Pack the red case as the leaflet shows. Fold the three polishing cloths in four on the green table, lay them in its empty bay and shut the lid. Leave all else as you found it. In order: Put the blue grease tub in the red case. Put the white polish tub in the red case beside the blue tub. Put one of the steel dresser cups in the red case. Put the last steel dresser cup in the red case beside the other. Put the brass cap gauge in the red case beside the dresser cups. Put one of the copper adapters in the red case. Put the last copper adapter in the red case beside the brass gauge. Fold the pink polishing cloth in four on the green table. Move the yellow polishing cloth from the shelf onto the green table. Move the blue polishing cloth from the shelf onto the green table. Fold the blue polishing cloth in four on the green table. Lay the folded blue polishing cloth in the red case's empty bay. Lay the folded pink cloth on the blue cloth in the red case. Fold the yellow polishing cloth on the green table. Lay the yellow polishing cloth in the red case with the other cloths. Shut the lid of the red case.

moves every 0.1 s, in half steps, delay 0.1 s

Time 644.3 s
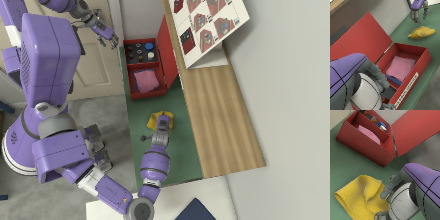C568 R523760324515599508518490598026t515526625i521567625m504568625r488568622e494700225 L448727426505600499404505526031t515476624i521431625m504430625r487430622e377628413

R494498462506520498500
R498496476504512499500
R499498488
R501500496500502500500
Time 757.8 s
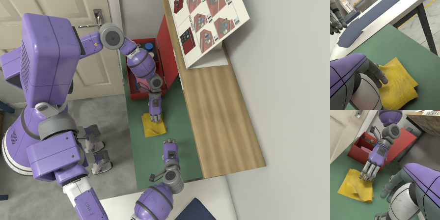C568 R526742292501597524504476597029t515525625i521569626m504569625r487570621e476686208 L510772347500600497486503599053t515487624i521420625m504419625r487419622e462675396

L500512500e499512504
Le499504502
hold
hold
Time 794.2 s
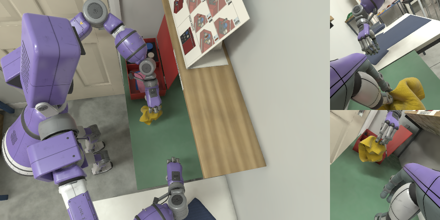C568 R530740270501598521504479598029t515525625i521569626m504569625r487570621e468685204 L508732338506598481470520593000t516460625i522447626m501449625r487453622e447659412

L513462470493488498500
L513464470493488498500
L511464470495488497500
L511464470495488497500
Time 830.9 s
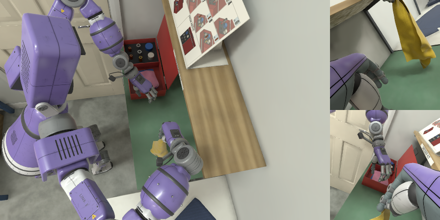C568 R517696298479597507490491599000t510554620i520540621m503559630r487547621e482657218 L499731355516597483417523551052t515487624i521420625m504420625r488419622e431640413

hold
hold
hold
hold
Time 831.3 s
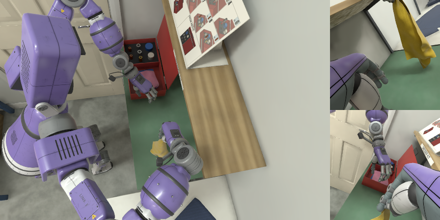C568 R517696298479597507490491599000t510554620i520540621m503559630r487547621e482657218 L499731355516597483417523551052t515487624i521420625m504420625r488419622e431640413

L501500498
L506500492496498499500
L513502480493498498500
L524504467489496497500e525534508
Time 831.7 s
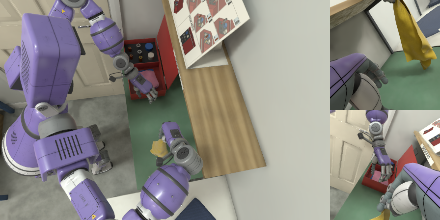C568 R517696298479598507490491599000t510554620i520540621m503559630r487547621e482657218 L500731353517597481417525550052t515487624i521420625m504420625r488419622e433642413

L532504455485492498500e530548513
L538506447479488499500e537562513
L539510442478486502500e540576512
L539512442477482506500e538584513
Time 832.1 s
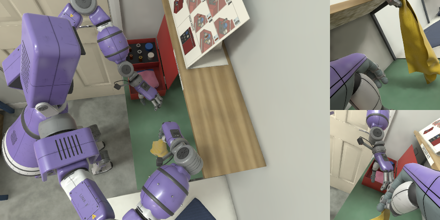C568 R517696298479598507490491599000t510554620i520540621m503559630r487547621e482657218 L508733341519593470413530539052t515487624i521420625m504420625r488419622e441654415

L535516445476478510500e536598511
L529520451475476517500e529602509
L520526458477478523500e522606507
L512526466478482526500e516604500
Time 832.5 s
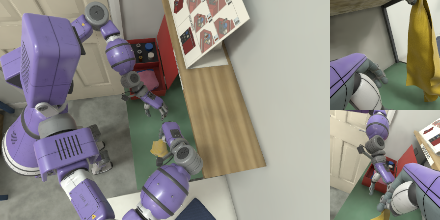C568 R517696298479598507490491599000t510554620i520540621m503559630r487547621e482657218 L514737330513589457405524520052t515487624i521420625m504420625r488419622e448674416

L503528470479484530500e508596500
L495524474481488530500e501588498
L490522478482492527500e498576494
L490518484485496522500e495560495
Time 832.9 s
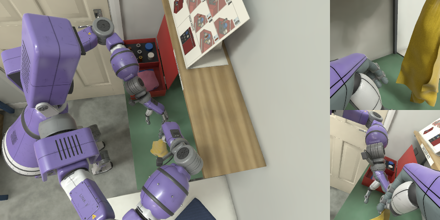C568 R517696298479598507490491599000t510554620i520540621m503559630r487547621e482657218 L512742324498584445400503509052t515487624i521420625m504420625r488419622e449693415

L491514488488498518500e495546495
L494506493492498510500e497526497
L497502497e499510498
Le500504500
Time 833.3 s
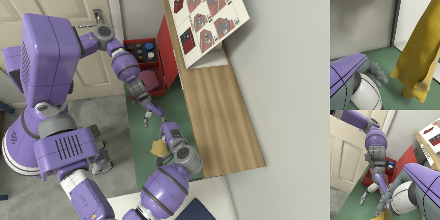C568 R517696298479597507490491599000t510554620i520540621m503559630r487547621e482657218 L511744322492580440400495507052t515487624i521420625m504420625r488419622e448699415

hold
hold
L501500496t500498500i500502500m500501500r500502500
L500500492500502500500t500492500i500507500m500507500r500507500
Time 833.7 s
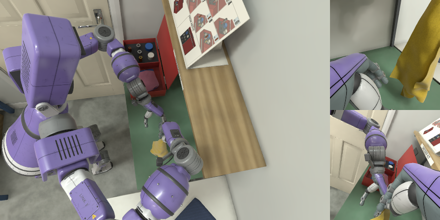C568 R517696298479597507490491599000t510554620i520540621m503559630r487547621e482657218 L511744321492580440400495507052t515487624i521420625m504420625r488419622e448700415

L502500483t500488500i500512500m500512500r500512500
L502502477498502501500t500489500i500511500m500511500r500511500
L501502473498502499500t500491498i500505499m500502499r500505500
L501500473498502499500t500501500i500501500m500501500
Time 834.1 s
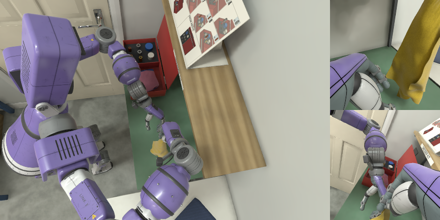C568 R517696298479597507490491599000t510554620i520540621m503559630r487547621e482657218 L511744316491579440401495509026t515473624i521432625m504430624r488432622e450701412

L503500470t500501500i500501500r500501500
L503502470499502498500t501486496i499509498m500505499
L501502473499502498500t500499500i500501500m500501500
L501502473t500494499i500503500m500502500
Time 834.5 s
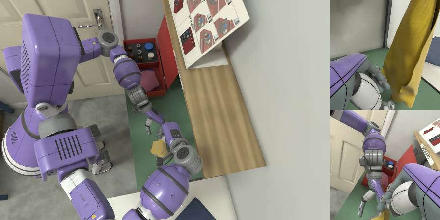C568 R517696298479597507490491599000t510554620i520540621m503559630r487547621e482657218 L511744310491579439401496511019t515469623i521436624m504433624r488433622e453703408

L500500477498502501500t501486496i500508498m500505499
L498502478t500501500i500500501m500500501
L499502480t499509502i500494501
L499502480e511498485
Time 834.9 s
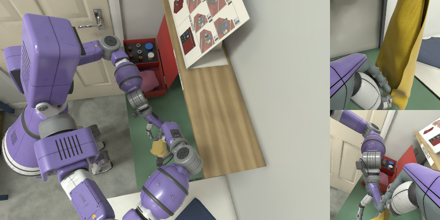C568 R517696298479598507490491599000t510554620i520540621m503559630r487547621e482657218 L511744306490578439401496512016t515467623i521437625m504434625r488433622e455704405

L499502480t500506502
L499502482
L499502482
L499500482
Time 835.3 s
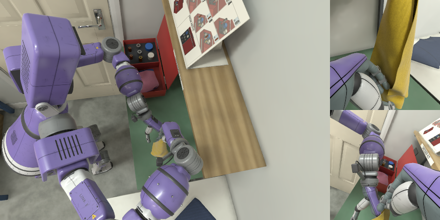C568 R517696298479597507490491599000t510554620i520540621m503559630r487547621e482657218 L511745302490578439401496512025t515473624i521433625m504433626r488433622e457704401

L498500486
L499500490
hold
hold
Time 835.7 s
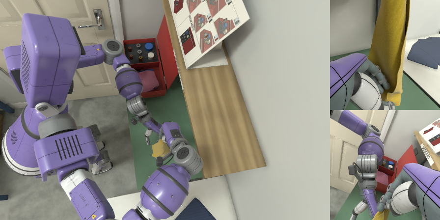C568 R517696298479597507490491599000t510554620i520540621m503559630r487547621e482657218 L511745299490578439401496512025t515473624i521433625m504433626r488433622e458705400

hold
hold
hold
hold
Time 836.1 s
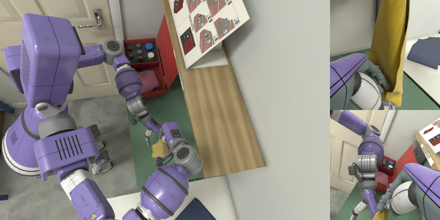C568 R517696298479597507490491599000t510554620i520540621m503559630r487547621e482657218 L511745299490578439401496512025t515473624i521433625m504433626r488433622e458705400

hold
hold
hold
hold
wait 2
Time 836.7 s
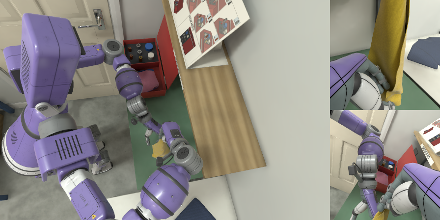C568 R517696298479597507490491599000t510554620i520540621m503559630r487547621e482657218 L511745299490578439401496512025t515473624i521433625m504433626r488433622e458705400

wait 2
Lt500496500i500502500m500504500r500503500
Lt500494500i500504500m500506500r500505500
L499500498m500506500r500505500
Lt500495500i500504500m500506500r500505500
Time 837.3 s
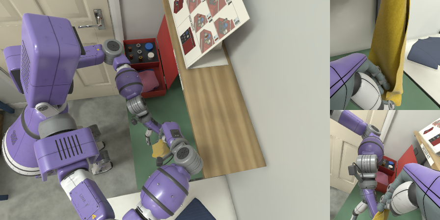C568 R517696298479597507490491599000t510554620i520540621m503559630r487547621e482657218 L511745299490578439401496511017t515469625i521436625m504438626r488436622e458705400

Lt500496500i500504500m500506500r500505500
Lt500496500i500504500m500506500r500505500
Lt500495500i500504500m500506500r500505500
Lt500495500i500504500m500506499r500505500
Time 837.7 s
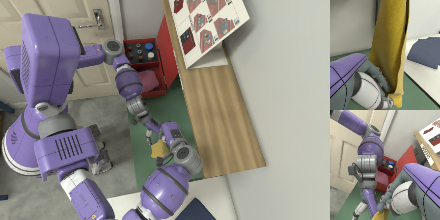C568 R517696298479597507490491599000t510554620i520540621m503559630r487547621e482657218 L511745299490578439401496511006t515464625i521441625m504445626r488442622e458705400

Lt500495500i500504500m500506499r500505500
Lt500495500i500505500m500506500r500505500
Lt500494500i500505500r500505500
L499500498i500506500r500505500
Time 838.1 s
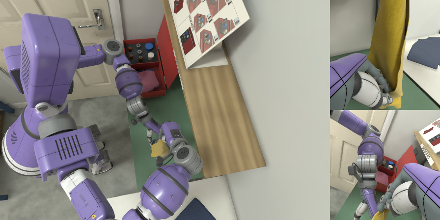C568 R517696298479597507490491599000t510554620i520540621m503559630r487547621e482657218 L511745299490578439401496512000t515459625i521445626m504452626r488449622e458705400

Lt500494499i500507499
L501500496
L501500496t500487496i499507497m501503498
L499500496t501480493i499510496m501505497
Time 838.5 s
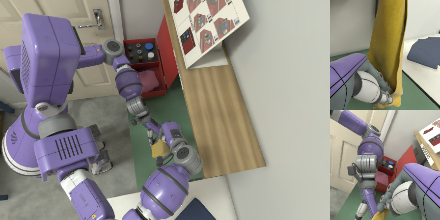C568 R517696298479597507490491599000t510554620i520540621m503559630r487547621e482657218 L511745298490578439401496512000t515458626i521447626m504453626r488453622e458705399

Lt502476491i499513494m501506496
L499500498i499514495
hold
Lm500506497
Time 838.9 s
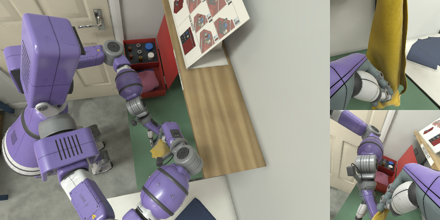C568 R517696298479597507490491599000t510554620i520540621m503559630r487547621e482657218 L511745298490578439401496512000t515453624i523448626m504452626r488453622e458705399

Li497512495
hold
hold
Lt503482493
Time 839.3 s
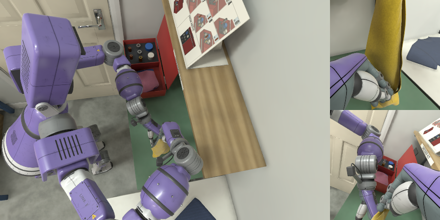C568 R517696298479597507490491599000t510554620i520540621m503559630r487547621e482657218 L511745298490578439401496512000t514453624i522448626m503452626r488453622e458705399

hold
hold
hold
hold
